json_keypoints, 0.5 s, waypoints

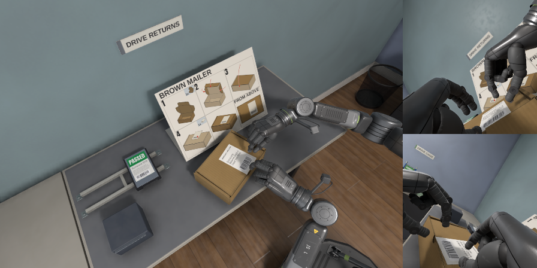R 606 -72 921, 16 63 -76, 38 67 63, 5, tips 15 32 125, 15 61 125, 6 43 74, -10 40 66, -22 39 60. L 553 -10 922, 82 2 -57, -57 -1 -82, 25, tips 15 -27 124, 23 -66 125, 6 -67 125, -10 -40 66, -21 -39 59. Base. Camera 435 330 1644, 41 -39 -82, -77 -64 -8
{"right": {"points": [587.6, -147.5, 1012.1, 601.5, -80.3, 912.8, 611.0, -63.6, 928.6], "thumb": [15.3, 32.4, 124.6], "index": [15.5, 61.0, 125.4], "middle": [6.2, 43.4, 74.2], "ring": [-9.7, 40.0, 66.0], "little": [-21.7, 39.2, 59.6]}, "left": {"points": [454.1, -12.0, 990.7, 539.7, -9.9, 903.7, 565.3, -9.3, 940.4], "thumb": [14.7, -26.9, 124.4], "index": [23.4, -66.4, 125.4], "middle": [6.4, -66.8, 125.4], "ring": [-9.8, -40.1, 65.9], "little": [-21.4, -39.1, 59.3]}, "base": [0.0, 0.0, 0.000]}

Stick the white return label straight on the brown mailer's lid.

{"right": {"points": [593.6, -160.9, 998.2, 607.7, -93.7, 899.0, 617.3, -77.1, 914.7], "thumb": [15.2, 32.4, 124.6], "index": [15.7, 61.6, 125.6], "middle": [6.1, 43.3, 74.1], "ring": [-10.5, 40.0, 65.8], "little": [-21.2, 39.2, 60.4]}, "left": {"points": [472.0, 0.4, 981.2, 557.5, 1.9, 894.1, 583.2, 2.2, 930.9], "thumb": [14.3, -27.0, 124.2], "middle": [6.4, -67.3, 124.8], "ring": [-9.9, -40.0, 65.9], "little": [-21.2, -39.2, 59.3]}, "base": [0.2, -0.1, 0.000]}
